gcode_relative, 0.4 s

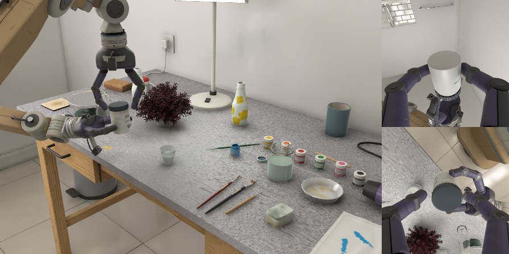R 463 -136 214, -1 0 -100, -73 68 0, 56, tips 0 -37 146, 0 35 146. L 462 -131 160, 24 -93 28, 96 26 3, 40, tips 0 29 146, 0 -28 146. Camera -81 -949 589, 63 65 -42, 71 -70 -1

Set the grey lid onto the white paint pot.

T1 G91 G1 X-0.3 Y1.3 Z-0.1 A0.0 B0.0 C0.0 S58.6
T1 M100 (thumb) 0.0 -3.0 0.5
T1 M100 (index) 0.0 4.4 0.1
T2 G91 G1 X0.0 Y2.0 Z2.4 A5.0 B0.0 C0.2 S25.0
